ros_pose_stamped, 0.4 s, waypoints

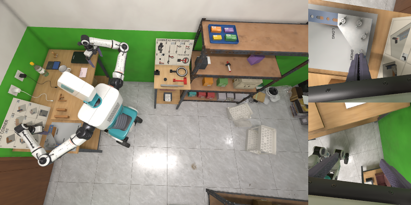R 349 -380 296, 0 0 -100, 0 -100 0, 128. L 473 402 108, 0 0 -100, 77 63 0, 3. Base. Camera -484 158 1425, 14 -32 -94, -91 -42 1
right_pose: {position: {x: 0.3494, y: -0.3802, z: 0.2962}, orientation: {x: -1.000, y: 0.000, z: 0.000, w: 0.000}}
right_gripper: {position: 0.1280}
left_pose: {position: {x: 0.4734, y: 0.4024, z: 0.1078}, orientation: {x: 0.429, y: 0.903, z: -0.002, w: 0.000}}
left_gripper: {position: 0.0026}
base: {forward: 0.0000, left: 0.0000, turn_left: 0.000}

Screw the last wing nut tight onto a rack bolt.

right_pose: {position: {x: 0.3495, y: -0.3803, z: 0.2960}, orientation: {x: -1.000, y: 0.000, z: 0.000, w: 0.000}}
left_pose: {position: {x: 0.4717, y: 0.4151, z: 0.0964}, orientation: {x: 0.405, y: 0.914, z: 0.001, w: 0.000}}
left_gripper: {position: 0.0000}
